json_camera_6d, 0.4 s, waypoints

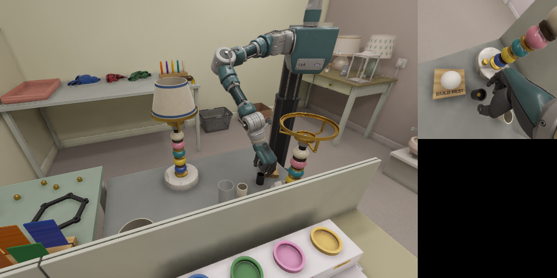R 233 132 893, -13 76 64, 69 53 -49, 33, tips 15 14 125, 15 80 125, 6 44 74, -10 40 66, -21 39 60. Base. Camera 659, -1 -86 -52
{"arm": {"position": [0.233, 0.132, 0.893], "rotation": [0.710, -0.373, 0.597, 0.691, 0.531, -0.490], "gripper": 0.033, "thumb": [0.015, 0.014, 0.125], "index": [0.015, 0.080, 0.125], "middle": [0.006, 0.044, 0.074], "ring": [-0.010, 0.040, 0.066], "little": [-0.021, 0.039, 0.060]}, "base": [0.000, 0.000, 0.000]}

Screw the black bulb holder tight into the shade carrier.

{"arm": {"position": [0.234, 0.156, 0.907], "rotation": [0.711, -0.373, 0.597, 0.691, 0.531, -0.490], "gripper": 0.030, "thumb": [0.015, 0.017, 0.125], "index": [0.015, 0.077, 0.125], "middle": [0.006, 0.044, 0.075], "ring": [-0.010, 0.040, 0.067], "little": [-0.021, 0.039, 0.060]}, "base": [0.000, 0.000, 0.000]}
